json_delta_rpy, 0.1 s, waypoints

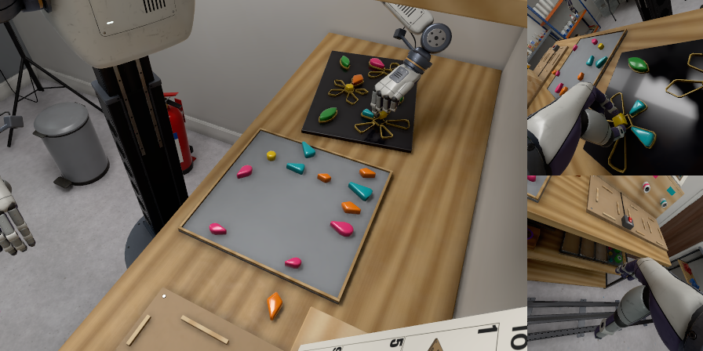R 190 -370 85, 0 0 -100, 100 0 0, 96, tips 15 -12 123, 21 106 124, 4 106 125, -13 107 122, -28 104 102. L 365 531 52, -1 0 -100, 16 99 0, 8, tips 15 -30 124, 15 -61 126, 6 -45 63, -10 -43 56, -22 -42 51. Base. Camera 876 -247 724, -56 40 -73, 60 80 -2

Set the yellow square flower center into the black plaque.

{"right": {"position": {"x": 0.2, "y": 0.2, "z": 0.2}}, "left": {"position": {"x": 0.5, "y": -2.6, "z": -10.0}, "rotation": {"roll": 0.0, "pitch": -0.1, "yaw": 0.3}, "grip": 0.00, "thumb": {"thumb_x": 0.9, "thumb_y": -7.3, "thumb_z": -1.6}, "index": {"index_x": 1.9, "index_y": 8.4, "index_z": -2.3}, "middle": {"middle_x": -0.1, "middle_y": -0.1, "middle_z": 0.0}, "ring": {"ring_x": -0.1, "ring_y": -0.3, "ring_z": -0.2}, "little": {"little_x": 0.4, "little_y": 0.0, "little_z": 0.0}}, "base": {"forward": 0.1, "left": -0.1, "turn_left": 0.0}}
